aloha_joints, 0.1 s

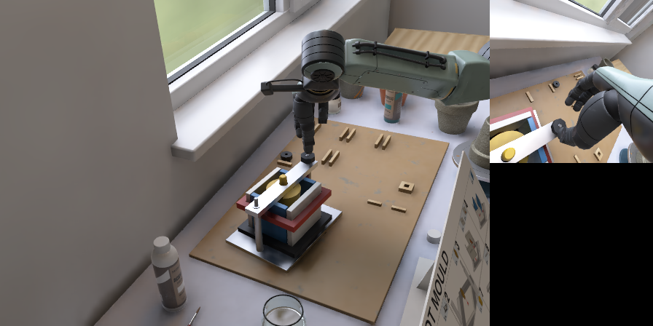R joints -30 23 84 -39 -107 85, 606 156 940, -1 0 -100, 39 -92 0, 44, tips 19 24 149, 31 87 150, 8 87 150, -13 49 78. Torso joints 753. Camera 320 1020 1478, 38 -75 -55, -91 -41 -7
[-0.515, 0.400, 1.462, -0.677, -1.875, 1.478, 0.38, 0.019, 0.024, 0.149, 0.031, 0.087, 0.150, 0.008, 0.087, 0.150, -0.013, 0.049, 0.078, 0.753]

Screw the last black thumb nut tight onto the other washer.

[-0.429, 0.344, 1.539, -0.647, -1.719, 1.245, 0.38, 0.018, 0.024, 0.148, 0.031, 0.087, 0.150, 0.008, 0.087, 0.150, -0.014, 0.049, 0.079, 0.753]
